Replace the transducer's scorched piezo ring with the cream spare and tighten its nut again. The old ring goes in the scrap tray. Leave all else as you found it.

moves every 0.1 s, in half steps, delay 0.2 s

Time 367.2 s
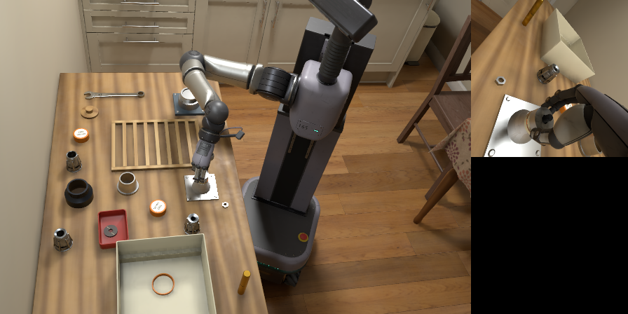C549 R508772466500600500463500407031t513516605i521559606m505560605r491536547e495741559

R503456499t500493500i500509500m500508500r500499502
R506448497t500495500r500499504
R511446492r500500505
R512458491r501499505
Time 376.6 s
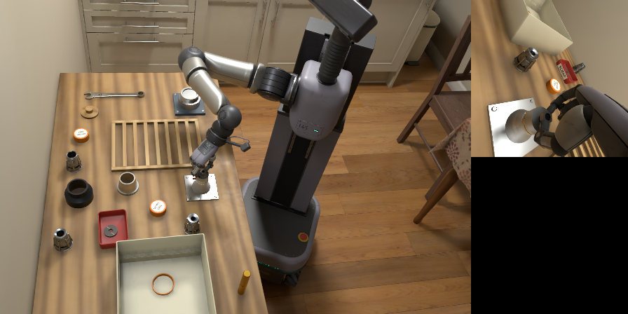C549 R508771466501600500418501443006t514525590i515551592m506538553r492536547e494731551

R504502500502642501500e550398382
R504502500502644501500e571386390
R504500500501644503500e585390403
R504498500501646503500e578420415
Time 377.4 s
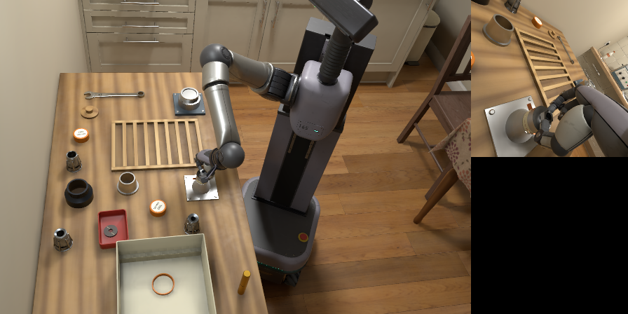C549 R508771467500600500453500588006t514526590i515551592m506538553r492536547e510701516

R504500497500642500500
R502500496500642500500
R502498496500642500500
R502498496500642500500e451534569
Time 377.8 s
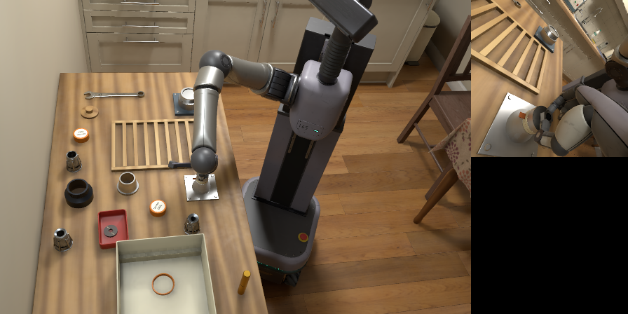C549 R509771466500600499535501594006t514526590i515551592m506538553r492536547e511703512

R502500496500642500500e436556597
R499498497498642499500
R499498497499642497500e451560624
R499500497501642498500e461574631
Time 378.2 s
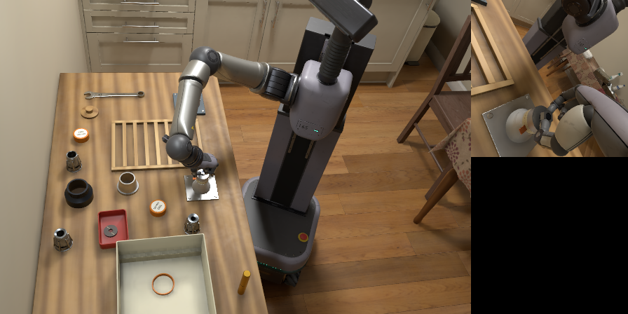C549 R509771466499600500593501537006t514526590i515551591m506538553r492536547e503708522

R499500497499642497500t501505499e467602632
R501500498499638497500e478624620
R501498498498628499500
R501498498498602499500
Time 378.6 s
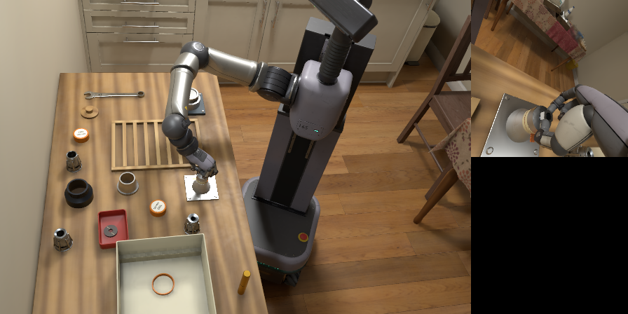C549 R508771466499600500589501455006t514526590i515551592m506538553r492536547e496720543

R501498498498574499500
R501498498498542499500
hold
hold
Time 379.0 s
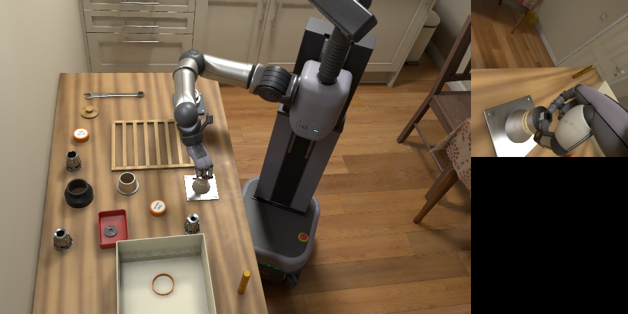C549 R508771466500600500551500414006t515525590i515551591m506538553r492536547e495738557

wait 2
R501500498500496500500t501504499i501495498
R501500498500492500500t500501499i500498499
R501500498500484500500t500499500i500501500
R503500499502470501500t500498500i500502500
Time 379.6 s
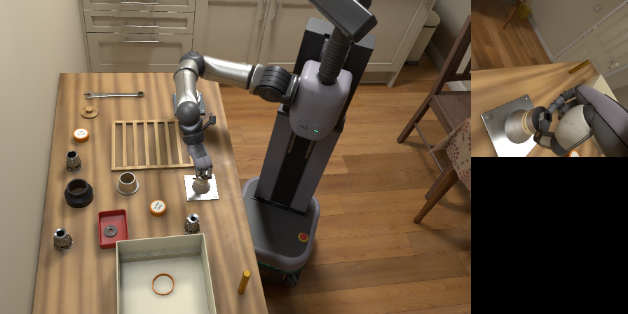C549 R508771465500600499547499412006t515525590i515551591m506538553r492536547e495741558

R503500499502438501500t499496501i499504500e495450468
R505500498502406501500t499495502i499504500
R505498498500380500500t499497500i499507500m500499504r500499504
R506496497498366499500i500505500m500500505
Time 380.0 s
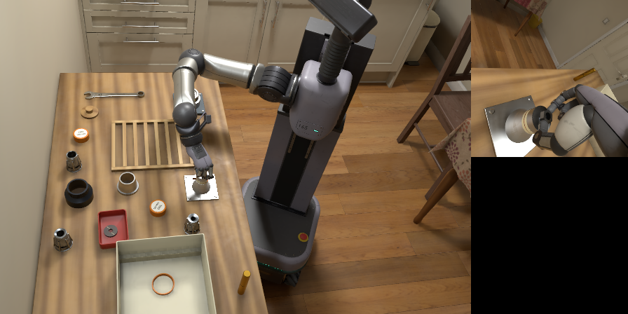C549 R508771466500600500562500421010t515523591i515553592m506538553r492536547e494736555

R506496497498360499500i500503500m500500505r500499505
R508498498498358499500m500500505r500499504
R507498499498358499500m500500504r500499504
R505498503501358498500m500500503
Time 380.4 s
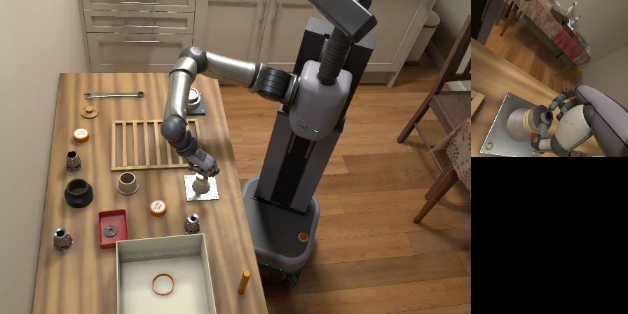C549 R508771466499600500599501483016t514520591i514560592m506537557r492535551e495722539

R504498505501358498500
R503498504500358500500
R503498504500358500500m500500501e536462447
R504498502502358501500e545440459
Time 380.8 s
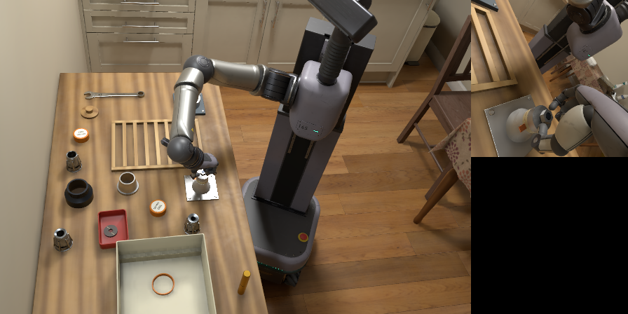C549 R509771466499600499584501554016t514520591i514560592m506537561r492534555e500717521

R502496501502358501500e558416472
R501496503502360501500e560410489
R497496505502360501500e544424515
R497496505502358501500
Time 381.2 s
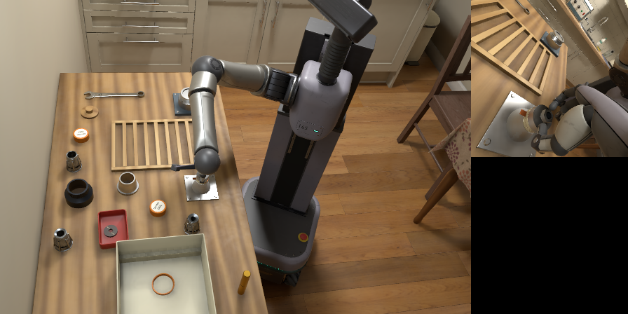C549 R509772466500600499506501600016t514520591i514560592m506537562r492534555e507708513

R498498504500358500500
R499498502500358500500
R500498500500358500500e460512590
R501498498502358501500
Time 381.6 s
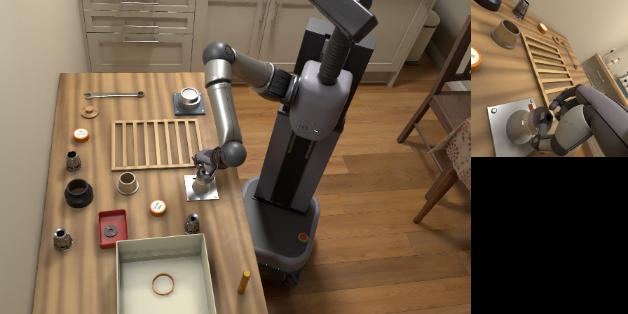C549 R508771467500600500430500571016t514520591i514560592m506537562r492534555e512698517

R502498496500358500500e443558617
R502498496499360502500e430616628
R505498496499364502500e427676626
R502498496498372504500e446702607
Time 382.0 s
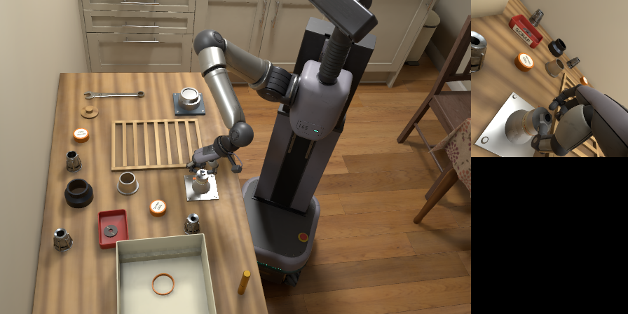C549 R507771467501600500400501495016t514520591i514560592m506537562r492534555e504702534

R499496497498400504500
R496498500498430504500
R498498499499460502500
R500500500
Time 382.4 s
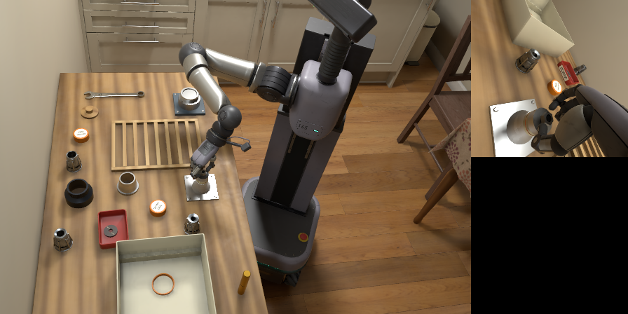C549 R508771466501600500430500428016t514520591i514560592m506537562r492534555e494730553

hold
hold
hold
Rt501504500i500496500
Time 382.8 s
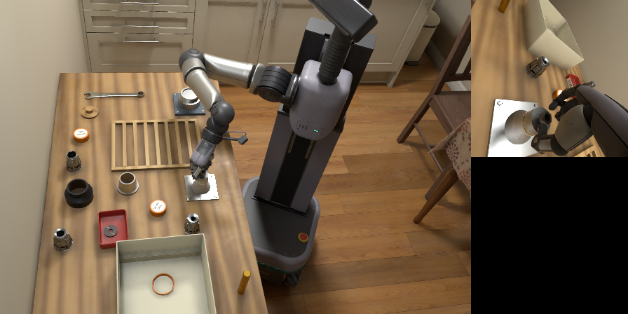C549 R507771466500600499444499417016t514520591i514560592m506537562r492534555e495737556

Rt501505500i501495500
Ri501495500
Ri500495500
Rt499497500i500495500
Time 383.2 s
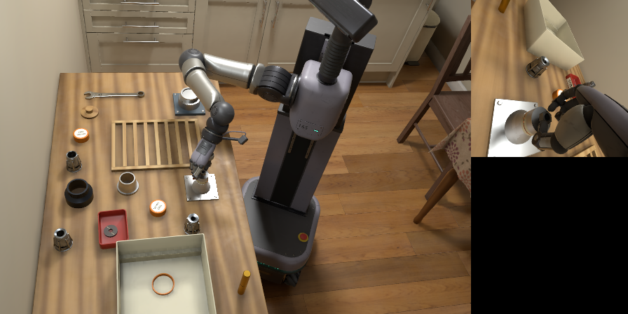C549 R507771466500600499444500417011t514523591i515556592m506537562r492534555e495737556

Ri500495500
Rt500497500i501495500
Rt500501499i500499499
Rt501504499i501497498m500500499r500500499
Rt501507498i501495497m500500497r500500497
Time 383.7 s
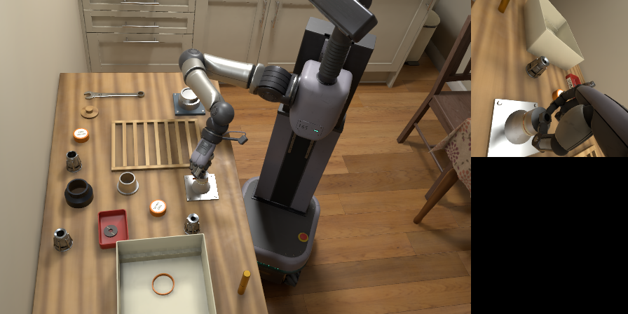C549 R507771466500600499444500417010t514521591i515550592m506537562r492534555e495737556

hold
Rt500506498i501493497m500500497r500500498
R503498499500502500500m500500497r500500498
R503498499502514501500r500500498
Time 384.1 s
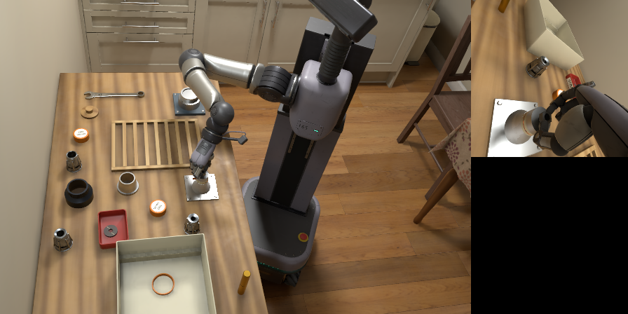C549 R507771466500600499444500417006t515524590i515550592m506537560r492534553e495737556

R503500499502534501500m500500497r500500498
R502500501502566501500e500430454
R504500502500596500500m500500498r500500498
R504500502500620500500m500500498
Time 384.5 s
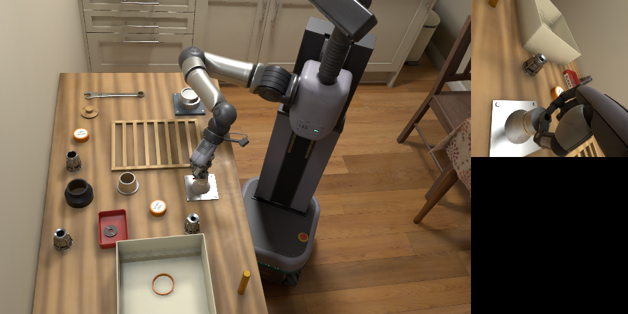C549 R507771466500600500434500425006t514525590i515550592m506537556r492534550e494734555

R504500502500634500500e528396381
R504500500499640502500m500501498r500501499
R505500498499642502500e553416381
R505500498499642502500e568414391
